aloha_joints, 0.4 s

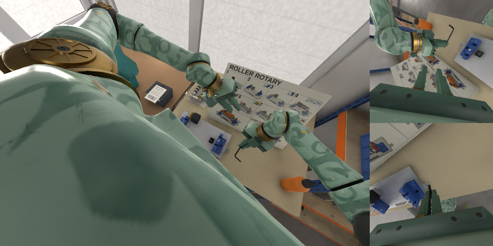R joints 60 6 -88 69 -130 93 28, 387 27 92, -24 13 -96, 10 -98 -16, 4. L joints 68 68 -93 128 -129 33 -89, 391 149 249, 38 -64 -67, -34 57 -75, 22. Torso joints 495. Base. Head 50 62. Camera 66 50 663, 30 36 -88, 77 -64 0
[1.185, 1.179, -1.617, 2.242, -2.247, 0.581, -1.556, 0.20, 1.055, 0.103, -1.530, 1.209, -2.275, 1.620, 0.487, 0.04, 0.495, 0.000, 0.000, 0.000, 0.876, 1.082]

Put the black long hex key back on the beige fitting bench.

[1.185, 1.178, -1.617, 2.241, -2.248, 0.582, -1.555, 0.20, 1.068, 0.121, -1.746, 1.366, -2.451, 1.496, 0.315, 0.00, 0.495, 0.000, 0.000, 0.000, 0.876, 1.081]
